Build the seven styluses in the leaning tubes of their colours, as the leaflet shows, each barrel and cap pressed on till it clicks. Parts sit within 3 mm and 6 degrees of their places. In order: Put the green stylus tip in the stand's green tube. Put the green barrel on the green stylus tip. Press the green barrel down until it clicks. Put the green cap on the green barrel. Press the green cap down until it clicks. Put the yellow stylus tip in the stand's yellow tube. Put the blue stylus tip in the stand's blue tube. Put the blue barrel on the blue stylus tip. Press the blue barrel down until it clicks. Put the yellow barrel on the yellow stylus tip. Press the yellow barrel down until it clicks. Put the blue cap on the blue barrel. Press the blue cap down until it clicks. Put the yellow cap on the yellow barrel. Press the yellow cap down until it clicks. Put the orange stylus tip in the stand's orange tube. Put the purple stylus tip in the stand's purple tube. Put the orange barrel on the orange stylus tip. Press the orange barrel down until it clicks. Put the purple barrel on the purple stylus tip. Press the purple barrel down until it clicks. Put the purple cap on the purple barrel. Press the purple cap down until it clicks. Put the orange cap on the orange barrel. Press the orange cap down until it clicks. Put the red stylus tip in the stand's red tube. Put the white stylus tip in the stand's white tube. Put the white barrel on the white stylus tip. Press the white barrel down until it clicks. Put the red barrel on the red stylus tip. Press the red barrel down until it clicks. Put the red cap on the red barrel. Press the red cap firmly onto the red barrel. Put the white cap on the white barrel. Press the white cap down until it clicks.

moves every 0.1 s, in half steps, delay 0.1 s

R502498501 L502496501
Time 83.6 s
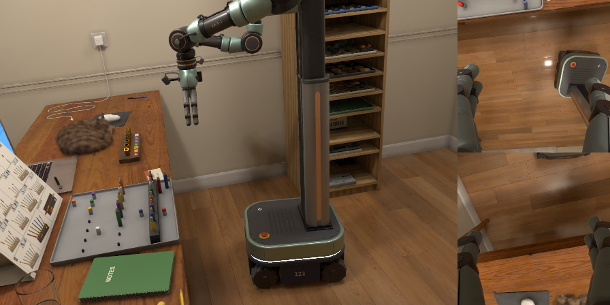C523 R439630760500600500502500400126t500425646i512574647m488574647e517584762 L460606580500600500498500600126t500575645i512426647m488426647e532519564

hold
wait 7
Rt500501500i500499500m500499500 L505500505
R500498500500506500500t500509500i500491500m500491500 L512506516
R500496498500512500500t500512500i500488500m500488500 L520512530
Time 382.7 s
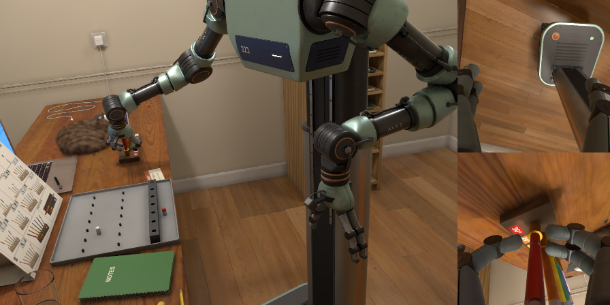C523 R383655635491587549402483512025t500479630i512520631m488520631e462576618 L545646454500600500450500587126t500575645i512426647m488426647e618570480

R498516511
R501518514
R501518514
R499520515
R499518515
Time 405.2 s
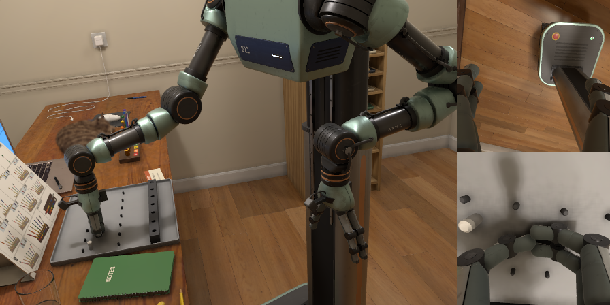C523 R389667509500600500465500594000t500494628i512503629m488503630e456588547 L545646454500600500450500587126t500575645i512426647m488426647e618570480

R502496501t500501500i500499500m500499500
R502482501t500498500i500502500m500502500
R502468501500496500500t500493501i500508501m500508501
R502468501500486500500t500489502i500511501m500511501
R502474500500474500500t500491501i500511501m500511501
R500476498500466500500
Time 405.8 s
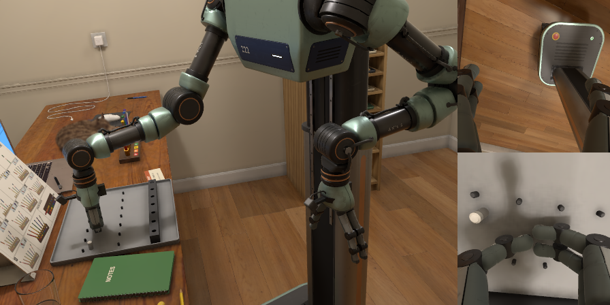C523 R389662509500600500460500592003t500489629i512509630m488509630e457589548 L545646454500600500450500587126t500575645i512426647m488426647e618570480

R500476498500464498500
R501476498498464499500
R501478496498464500500
R501480494500462500500
R502482489500462500500
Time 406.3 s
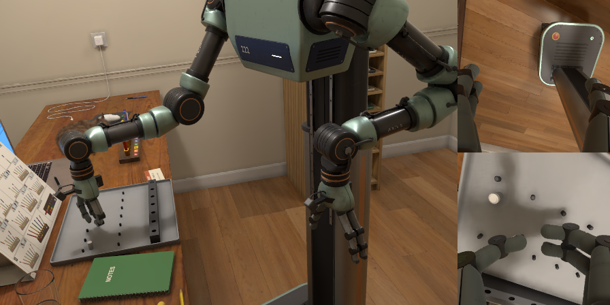C523 R389656508500600499433501574015t500483629i512516631m488516631e458589548 L545646454500600500450500587126t500575645i512426647m488426647e618570480

R501482487500462500500
R501486487500464500500
R501486485500464500500
R501488485500462500500
R501488485500462500500
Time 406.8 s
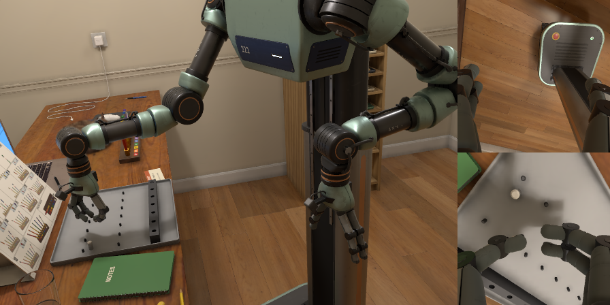C523 R389652504501600500411501546015t500483629i512516631m488516631e457588545 L545646454500600500450500587126t500575645i512426647m488426647e618570480

R501488485500464500500
R500488484500464500500
R500488484500462500500
R500488484500462500500
R500488484500462500500
